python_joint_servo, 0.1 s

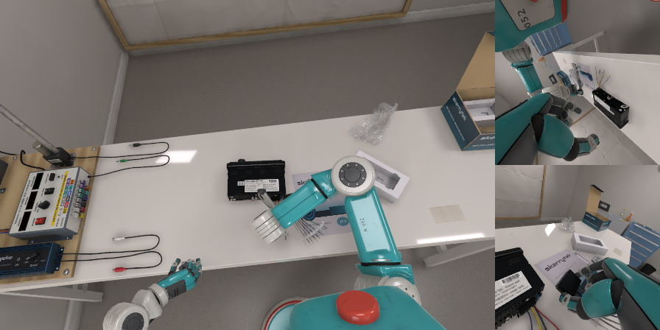R joints 113 48 -122 122 -105 115 23, 312 -245 111, 41 -32 -85, -54 -84 5, 13, tips 10 18 82, 10 51 83, 4 30 42, -7 29 37, -14 28 34. L joints 91 47 -75 95 -49 59 56, 382 37 197, 58 -60 -55, 76 64 11, 20, tips 10 -10 82, 10 -52 83, 4 -29 49, -7 -26 44, -14 -26 40. Torso joints 363. Camera 181 4 808, 36 -33 -87, -77 -64 -7
right.servo_j([1.980, 0.833, -2.125, 2.125, -1.832, 2.007, 0.394])
right.gripper.move(0.013)
right.move_thumb(0.010, 0.018, 0.082)
right.move_index(0.010, 0.051, 0.083)
right.move_middle(0.004, 0.030, 0.042)
right.move_ring(-0.007, 0.029, 0.037)
right.move_little(-0.014, 0.028, 0.034)
left.servo_j([1.582, 0.824, -1.311, 1.653, -0.856, 1.028, 0.975])
left.gripper.move(0.020)
left.move_thumb(0.010, -0.010, 0.082)
left.move_index(0.010, -0.052, 0.083)
left.move_middle(0.004, -0.029, 0.049)
left.move_ring(-0.007, -0.026, 0.044)
left.move_little(-0.014, -0.026, 0.040)
torso.move(0.363)

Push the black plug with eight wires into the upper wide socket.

right.servo_j([1.934, 0.678, -2.164, 1.935, -1.690, 1.940, 0.520])
right.gripper.move(0.000)
right.move_thumb(0.012, 0.034, 0.077)
right.move_index(0.012, 0.035, 0.079)
left.gripper.move(0.021)
left.move_index(0.010, -0.053, 0.083)
left.move_middle(0.004, -0.029, 0.050)
left.move_little(-0.014, -0.026, 0.039)
